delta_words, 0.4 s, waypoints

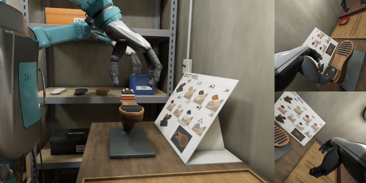R -8 47 484, 0 100 0, 99 0 14, 69, tips 15 5 124, 21 89 126, 4 89 125. L -47 51 824, 0 100 0, -95 0 31, 61, tips 15 -9 124, 24 -84 125, 6 -85 125. Base. Camera 314, 0 15 99, 100 -2 0

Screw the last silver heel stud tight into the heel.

R right 0t501500500i500500500m500499500 L right 6 up 8 away 12 ccw 17 open 1t500500500i500500499m500500500
